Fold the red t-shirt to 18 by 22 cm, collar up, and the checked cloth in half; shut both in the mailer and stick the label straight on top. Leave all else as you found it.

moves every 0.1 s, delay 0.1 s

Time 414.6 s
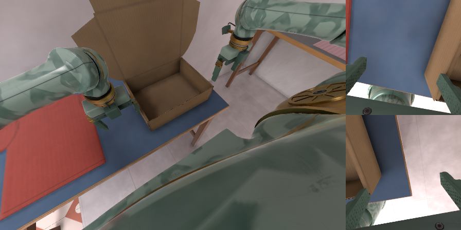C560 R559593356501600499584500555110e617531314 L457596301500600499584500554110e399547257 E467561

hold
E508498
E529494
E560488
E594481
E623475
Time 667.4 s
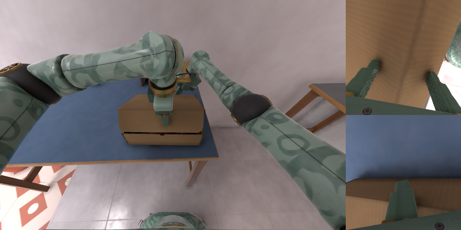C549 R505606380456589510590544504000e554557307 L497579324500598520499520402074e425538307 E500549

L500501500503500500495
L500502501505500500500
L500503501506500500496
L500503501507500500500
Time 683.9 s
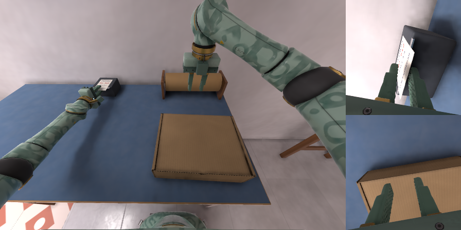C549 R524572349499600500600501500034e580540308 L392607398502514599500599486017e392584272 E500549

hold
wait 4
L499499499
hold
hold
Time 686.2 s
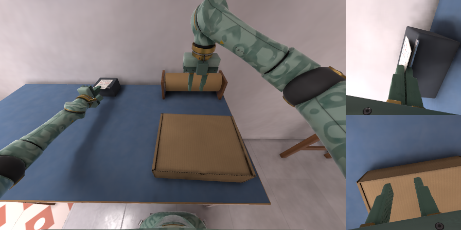C549 R524572349499600500600501500034e580540308 L392605398502514599499599486000e390581272 E500549

L501494500498500500500
L501494500497500500500
L500495500497500500500
L501496500496501500500
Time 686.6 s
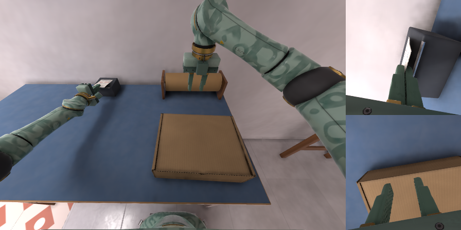C549 R524572349499600500600501500034e580540308 L393602398502517598500599483000e386574273 E500549

L500495500496500500500
L499495500496500500500
L500496500496500500500
L500495500496500500500
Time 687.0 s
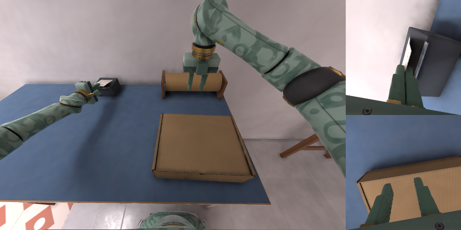C549 R524572349499600500600501500034e580540308 L392600398502522597499598478000e383567275 E500549

L500495500496500500500
L500495500497500500500
L500495500497500500500
L500495501497500500500
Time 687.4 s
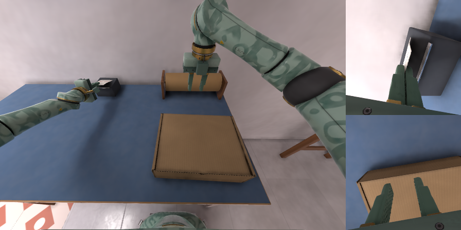C549 R524572349499600500600501500034e580540308 L392598398502527596499596473000e382560277 E500549

L500494501497500500500
L500495500497500500500
L499496500
L500498500499500500500
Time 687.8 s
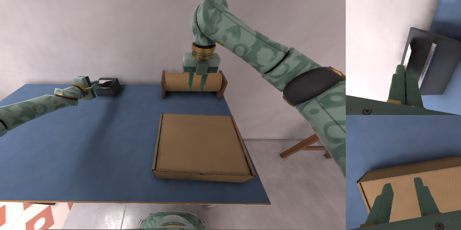C549 R524572349499600500600501500034e580540308 L392596399502530595499595470000e381555278 E500549

hold
hold
L500498500
L500497500
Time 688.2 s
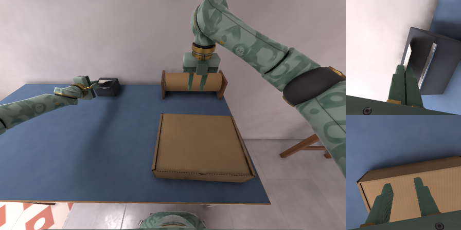C549 R524572349499600500600501500034e580540308 L392596399502531595499595469000e381554279 E500549

L500496500
L500495500
L500494500
L501493500501500500500
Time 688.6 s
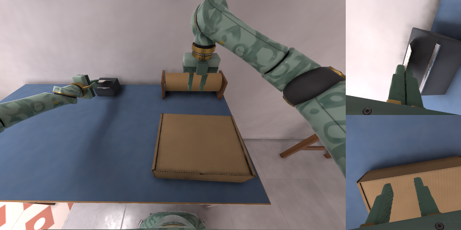C549 R524572349499600500600501500034e580540308 L392595400502531595499595469000e381553279 E500549

L501493499
L500494499
L500493500501500500500
L500493500
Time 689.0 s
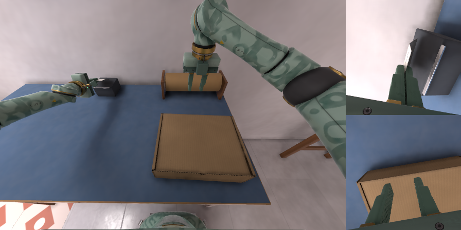C549 R524572349499600500600501500034e580540308 L392592400502530595499595470000e381552279 E500549

L500493499501500500500
L500492499
L501493498502500500500
L500493498
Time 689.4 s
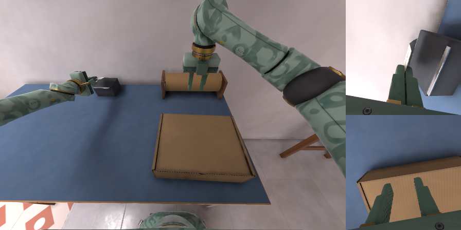C549 R524572349499600500600501500034e580540308 L392589400502529596499596471000e380551278 E500549

L499493498502500500500
L500492498502500500500
L501493497502500500500
L500493497502500500500
